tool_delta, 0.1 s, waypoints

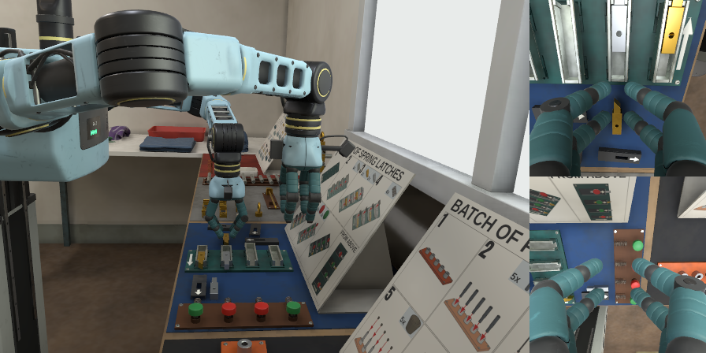R 67 229 702, 0 100 0, 10 0 -100, 29, tips 19 -23 131, 19 23 131, -19 23 131, -19 -23 131. L -76 363 943, 1 100 -1, -99 1 -11, 13, tips 18 14 131, 19 -15 131, -19 -15 131, -19 15 131. Base. Camera 419, 1 24 97, 100 -4 0

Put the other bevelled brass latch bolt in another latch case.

R500501500500500499499t500501500i500499500m500499500r500501500 L452498505500500500501t500500500i500499500m500500500r500500500 B501499499
